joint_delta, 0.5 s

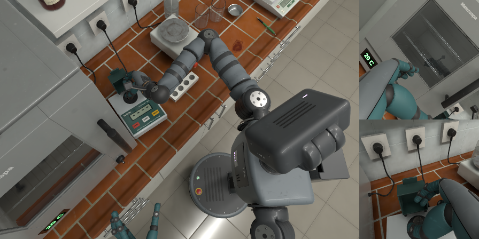R joints 96 67 -99 120 -141 96 -28, 495 -335 140, 63 2 -78, 6 -100 2, 42, tips 15 19 124, 23 75 125, 7 75 125, -10 40 66, -22 39 59. L joints 45 87 -50 131 61 4 111, 425 117 282, 15 -99 -1, -99 -14 -5, 96, tips 15 12 123, 21 -106 124, 4 -106 125, -13 -107 122, -28 -104 102. Torso joints 749. Camera 312 89 958, -2 -33 -94, -100 4 1

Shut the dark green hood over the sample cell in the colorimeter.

R547579540530539409358499t500500500i500500500m500500500r500500500l501500500 L501498499499499499501500
